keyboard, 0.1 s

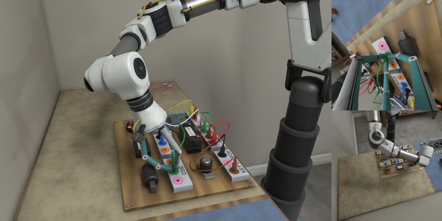R 20 437 542, 37 93 4, -66 23 71, 6, tips 0 -9 199, 6 5 198, -10 4 199. Base. Camera 474, 0 44 90, 100 0 0

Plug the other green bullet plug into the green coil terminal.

> r1 z7 thumb 0 -2 2 index 2 1 1 middle -2 0 1
